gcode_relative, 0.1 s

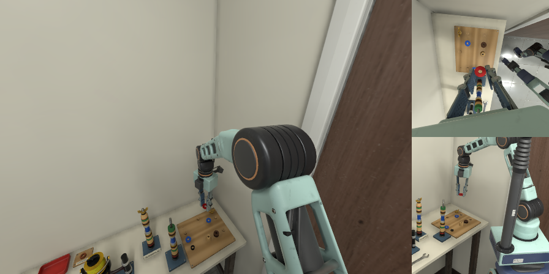R 486 268 255, 1 0 -100, -48 -88 -1, 29. Base. Camera 10 156 800, 90 21 -38, 22 -97 0

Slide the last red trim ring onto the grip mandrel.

G91 G1 X-12.9 Y18.5 Z7.4 A0.0 B-0.2 C2.7 S19.6
